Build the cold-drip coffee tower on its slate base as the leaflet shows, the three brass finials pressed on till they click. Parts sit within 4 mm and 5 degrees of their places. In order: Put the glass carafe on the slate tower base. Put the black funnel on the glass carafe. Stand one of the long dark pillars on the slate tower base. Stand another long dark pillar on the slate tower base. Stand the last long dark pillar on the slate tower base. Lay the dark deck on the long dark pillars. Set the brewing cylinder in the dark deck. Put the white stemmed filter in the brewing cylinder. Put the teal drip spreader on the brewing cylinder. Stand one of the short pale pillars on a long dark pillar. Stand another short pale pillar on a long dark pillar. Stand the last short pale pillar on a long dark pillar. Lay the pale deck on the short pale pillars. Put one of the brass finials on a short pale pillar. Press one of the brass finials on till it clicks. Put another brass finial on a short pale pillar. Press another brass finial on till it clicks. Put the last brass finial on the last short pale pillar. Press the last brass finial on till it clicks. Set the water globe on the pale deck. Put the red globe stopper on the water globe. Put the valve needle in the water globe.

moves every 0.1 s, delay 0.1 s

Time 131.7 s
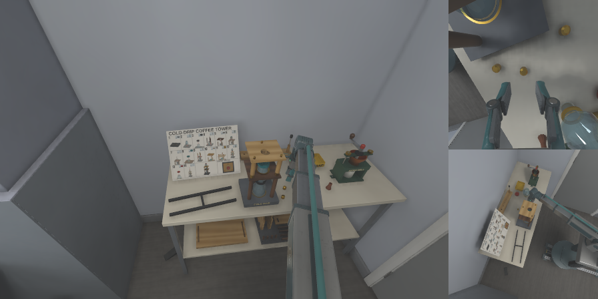C539 R589704442490600502521500598039e587645417

R500530500500502500500
R500516500
hold
hold
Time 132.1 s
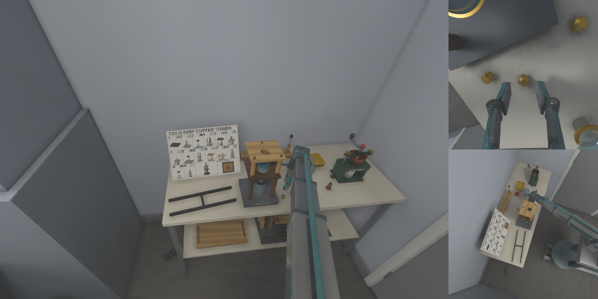C539 R589717442490599502523500597039e587656417

hold
R499509500
R499518500
R499522500
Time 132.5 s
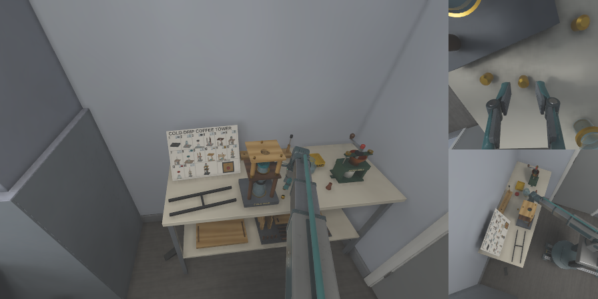C539 R589719442490599502524500597039e587657417

R500519500
R500511500
hold
hold
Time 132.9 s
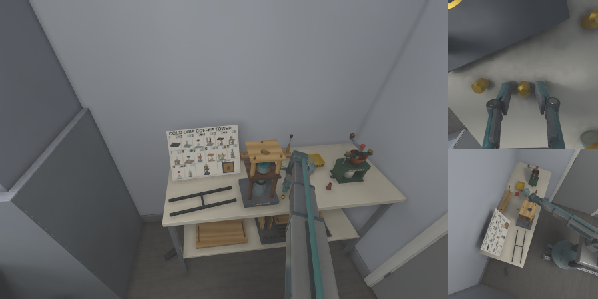C539 R588725442490599502523500597039e587663417

R500500500500500500470
hold
hold
hold
hold
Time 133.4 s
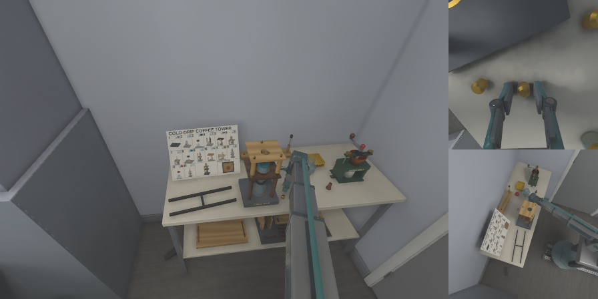C539 R588725442490599502523500597028e587663417

hold
R500499500
R500490500
R500478500
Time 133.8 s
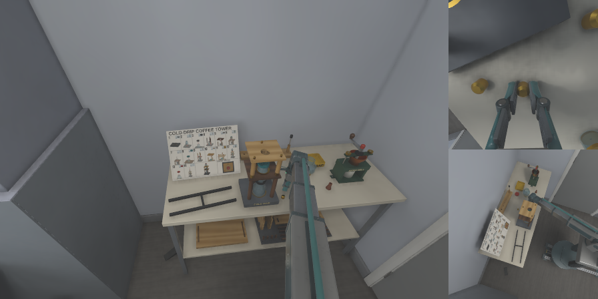C539 R588725442490599502523500597019e587663417

R500462500
R500449500
R500441500
R500436500
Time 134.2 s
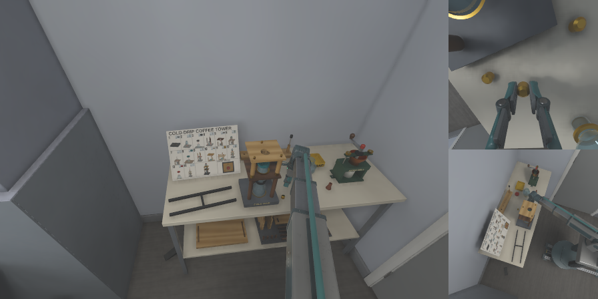C539 R588716442490599502523500597019e587653417

R500435500
R500435500
R500435500
R500435500
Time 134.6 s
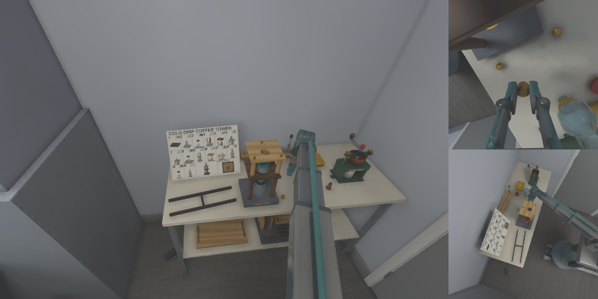C539 R588690442490599502524500597019e587633417

R500435500
R499435500
R496435501
R491437501
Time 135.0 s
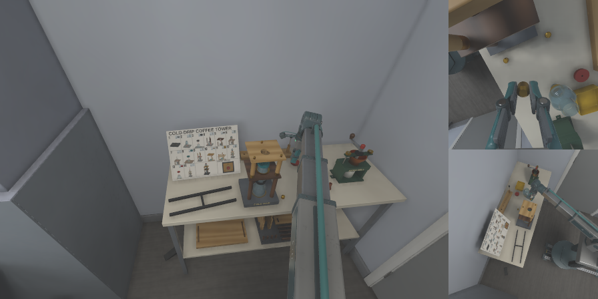C539 R588667442490599502524500597019e587612417

R479443502
R465452503
R452465504
R442476505
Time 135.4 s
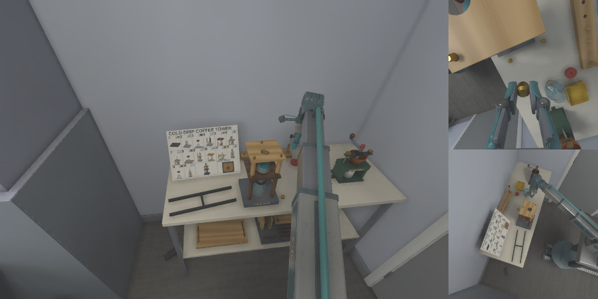C539 R582646442490599502524500597019e581594417

R438484505
R438488506
R444489509
R454491511
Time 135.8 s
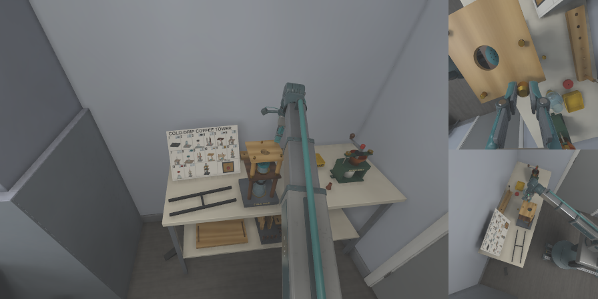C539 R561638444490600502523500597019e563588419

R469498510
R482505507
R492506503
hold
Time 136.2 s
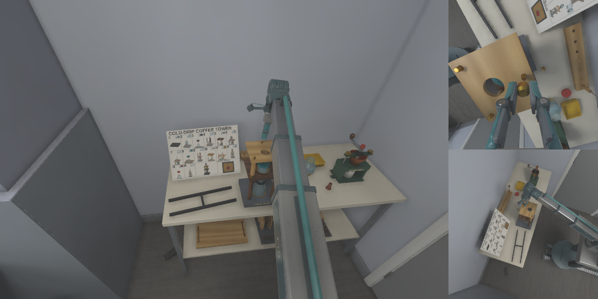C539 R548637448490599502524500597019e552587422

hold
R500500500
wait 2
R500502500
R500504500
R500505500
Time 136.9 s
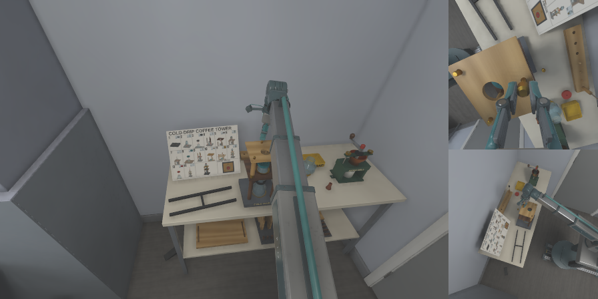C539 R547638448490599502524500597019e551587422

R500506500
R500506500
R500506500
R500506500
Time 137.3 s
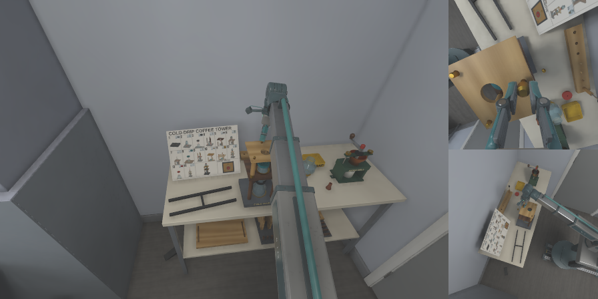C539 R547640448490599502524500597019e551589422

R500506500
R500506500
R500506500
R500506500
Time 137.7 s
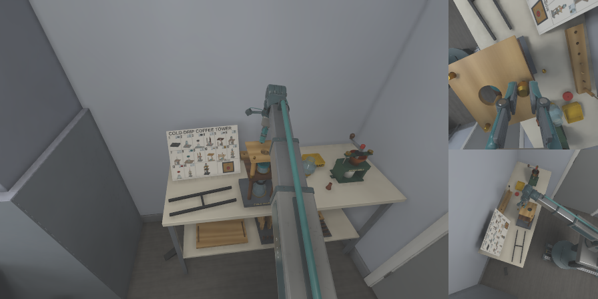C539 R547642448490599502524500597019e551591422

R500506500
R500505500
R500505500
hold
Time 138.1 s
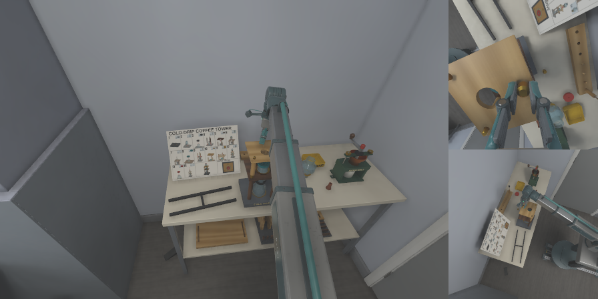C539 R547644448490599502524500597019e551593422

R500500500
hold
hold
hold
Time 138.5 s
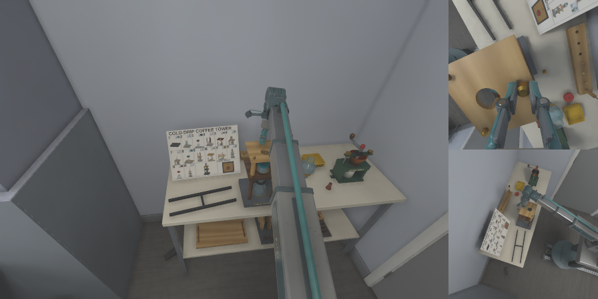C539 R547645448490599502524500597019e551593422

hold
hold
R500500500500500500510
R500500500500500500506
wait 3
R501496500
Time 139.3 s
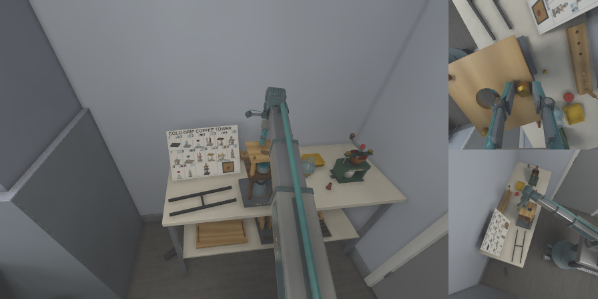C539 R547645448490599502524500597029e551593422

R501491500
R501488500
R500488500
R500492500
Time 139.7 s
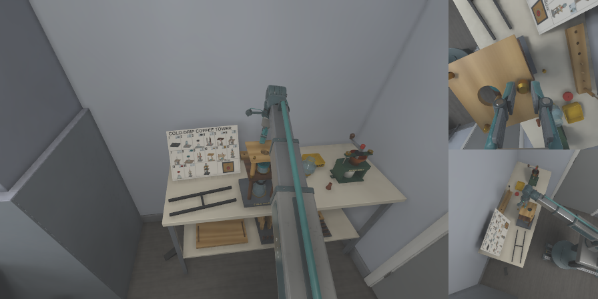C539 R547642448490599502524500597025e551591422

hold
hold
R500500500500500500475
hold
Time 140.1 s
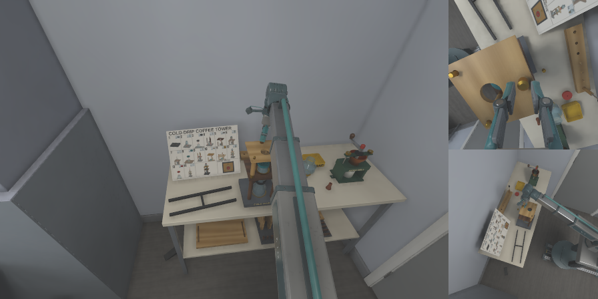C539 R547640448490599502524500597025e551589422

hold
hold
hold
hold
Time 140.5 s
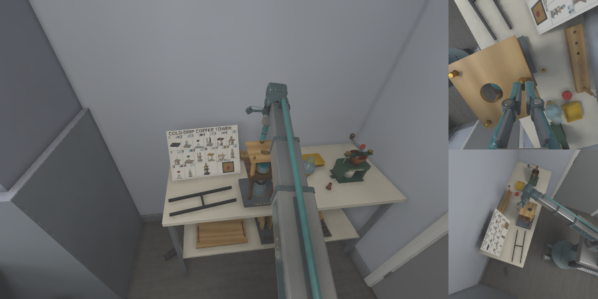C539 R547640448490599502524500597000e551589422

hold
R500503500
R500506500
R500509500
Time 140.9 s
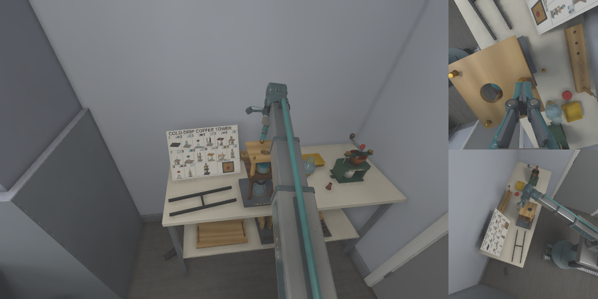C539 R547640448490599502524500597000e551589422

R500510500
R500513501
R499515501
R499515501
